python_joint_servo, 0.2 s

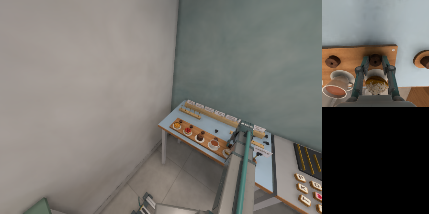R joints 30 88 74 74 0 -88 0, 577 -305 32, 0 0 -100, -51 -86 0, 34. Torso joints 652. Base. Camera 40 181 794, 78 10 -62, 13 -99 0
arm.servo_j([0.523, 1.533, 0.074, 0.074, -0.002, -1.530, 0.008])
arm.gripper.move(0.034)
torso.move(0.652)
base.move(0.000, 0.000, 0.000)

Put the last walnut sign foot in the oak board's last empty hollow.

arm.gripper.move(0.044)
